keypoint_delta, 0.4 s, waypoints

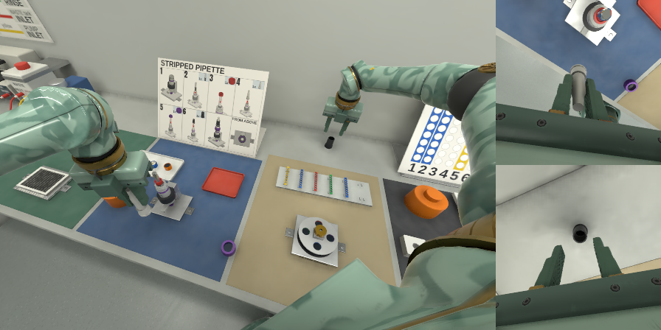R 318 460 586, 6 99 13, 91 0 -41, 43. L -238 367 230, 0 100 0, 100 0 9, 18. Base. Head -28 48. Camera 545, 0 74 67, 100 0 0

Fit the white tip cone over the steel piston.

R501499501499500500498501498 L502438560495500498507500499 B500500500
